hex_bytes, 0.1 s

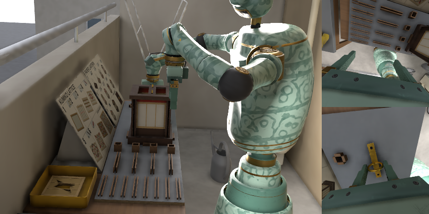R -22 604 1956, 0 100 0, 99 0 15, 45. L 56 371 1238, 0 100 0, -1 0 100, 110. Base. Camera 1415, 1 31 95, 100 -4 0

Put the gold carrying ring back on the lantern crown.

7E68037087FE7FE80AA9C800800800800800800002800800800
